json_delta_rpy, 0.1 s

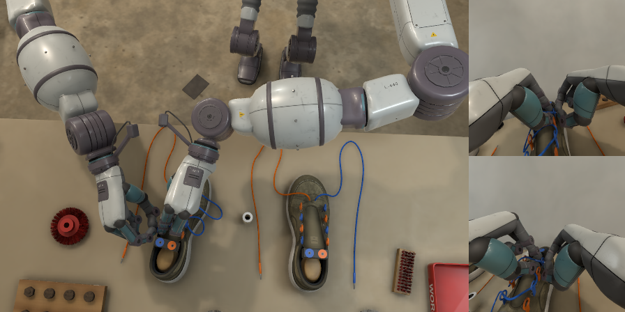R 922 -194 100, 33 66 -67, 92 -7 38, 0, tips 23 48 133, 28 64 136, 8 56 79. L 914 -166 127, 63 -30 -72, -77 -14 -62, 2, tips 20 -34 153, 27 -57 153, 9 -55 79. Base. Camera 980 5 1023, -27 -6 -96, -16 99 -1

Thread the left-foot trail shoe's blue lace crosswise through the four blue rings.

{"left": {"position": {"x": -1.8, "y": 0.9, "z": 1.2}, "grip": 0.09, "thumb": {"thumb_x": 0.0, "thumb_y": 2.6, "thumb_z": 0.0}}}
